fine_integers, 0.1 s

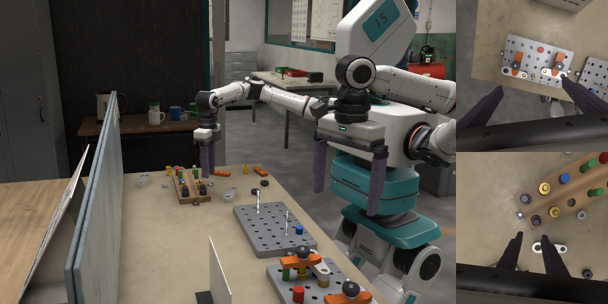R 518 -307 964, 0 1 -100, -75 -66 0, 40. L 499 360 1126, 0 0 -100, 17 -99 0, 128. Base. Camera 1066 963 1476, -42 -86 -30, -90 44 0
51802,-30733,96442,-28601,12844,62,3980,49921,36037,112636,-31303,-2660,-3,12800,0,0,0

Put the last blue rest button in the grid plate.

53790,-36960,95742,-28642,12878,-37,3980,49924,36034,112649,-31298,-2659,0,12800,-17,-2,1
